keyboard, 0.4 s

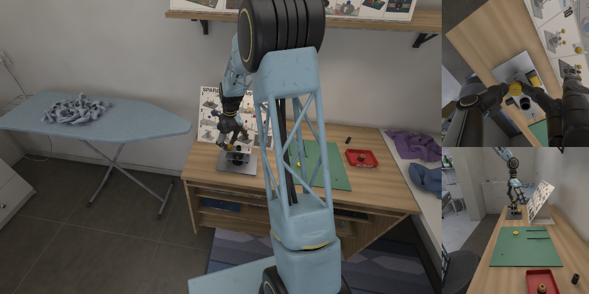R 37 707 719, 0 100 0, 68 0 73, 24, tips 0 -25 175, 30 103 173, 0 22 178, -30 98 176. Camera 1638, 0 71 70, 100 0 0

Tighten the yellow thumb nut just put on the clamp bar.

> d1 z7 thumb 0 -8 2 index 0 2 -1 middle 0 11 2 ring 0 5 -3
